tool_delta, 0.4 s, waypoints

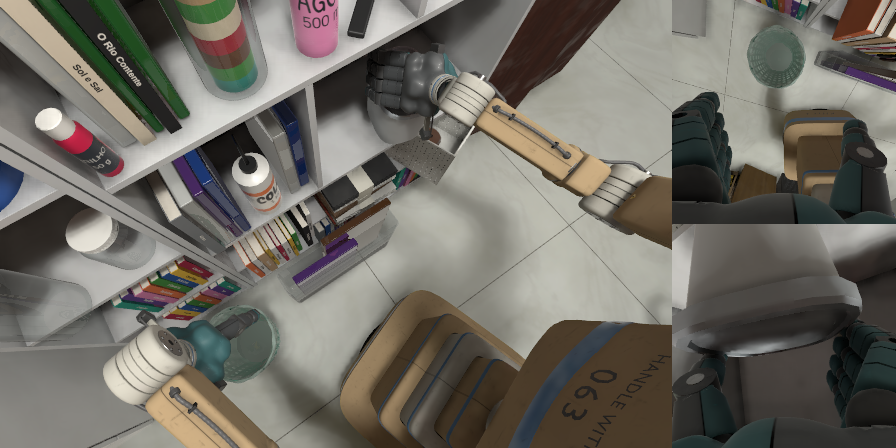R 159 686 600, -27 60 75, -96 -20 -19, 144, tips 0 -92 180, 43 78 183, 14 78 183, -14 78 183, -43 78 183. L -241 745 -42, 2 100 -2, 61 0 79, 156, tips 0 97 180, 43 -93 183, 14 -93 183, -14 -93 183, -43 -93 183. Camera 863, -1 95 30, 100 1 0

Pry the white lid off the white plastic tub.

R496502497499500501485t500522506i500489502m500490502r500490502l500490502 L497506503494504505500
